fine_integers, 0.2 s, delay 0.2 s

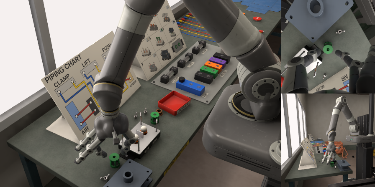R 456 179 851, 0 0 -100, 77 64 0, 46, tips 0 -36 176, 30 125 157, 0 34 178, -30 122 159. Camera 7 796 1671, 39 -70 -60, -88 -48 0
45574,17902,85120,13294,28459,-26,4640,0,-3587,17598,3034,12472,15695,0,3382,17850,-3034,12213,15934

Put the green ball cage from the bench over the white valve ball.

45549,17852,83279,13310,28458,-31,3571,0,-2789,17598,3034,12400,15745,0,2532,17850,-3034,12487,15666
